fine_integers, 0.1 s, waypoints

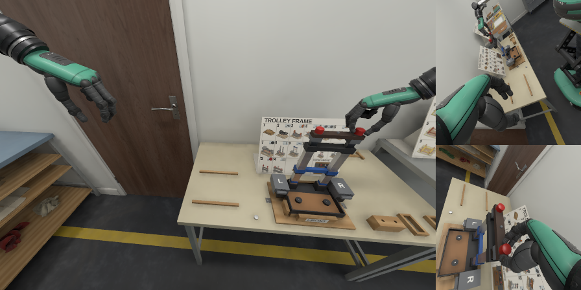R 547 -409 1122, -1 0 -100, 51 86 -1, 22, tips 15 29 125, 24 65 126, 7 66 126, -10 40 66, -21 40 59. L 408 334 1211, 0 0 -100, -17 99 0, 38, tips 15 -20 125, 24 -73 125, 7 -74 126, -10 -40 66, -21 -39 60. Base. Head 5 35. Camera 117 7 1373, 78 7 -62, 9 -100 -1
54730,-40883,112244,-8361,-30209,71,2180,1484,2867,12467,2418,6496,12598,674,6599,12576,-970,4033,6585,-2111,3962,5946,40776,33421,121147,-2656,31277,-16,3834,1539,-2011,12458,2367,-7334,12538,669,-7357,12559,-997,-4000,6574,-2104,-3928,5972,0,0,0,886,6034

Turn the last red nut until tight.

54713,-40683,112244,-12222,-28837,2,480,1530,3389,12270,2315,6100,12445,574,6349,12419,-974,3946,6523,-2101,3960,5848,40815,33482,121086,-2665,31182,-42,3891,1549,-1954,12459,2370,-7336,12536,668,-7362,12556,-1006,-4027,6504,-2076,-3931,5984,14,24,-1,884,6035
